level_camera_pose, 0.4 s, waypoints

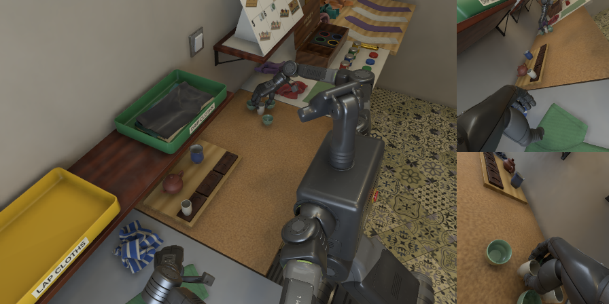R 157 1000 1271, -13 99 7, -96 -11 -26, 28, tips 15 27 124, 21 68 125, 4 71 125, -13 64 121, -28 67 109. L -144 922 425, -1 99 10, 8 10 -99, 46, tips 15 -16 124, 21 -77 125, 4 -78 125, -13 -78 122, -28 -80 109. Base. Camera 1047, 0 72 70, 100 0 0
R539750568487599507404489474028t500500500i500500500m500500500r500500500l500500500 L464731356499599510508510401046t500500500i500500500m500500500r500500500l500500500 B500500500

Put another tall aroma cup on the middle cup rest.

R538744566488599508404490475013t502513497i500493498m501495499r500501500 L464731356499599510509510401046
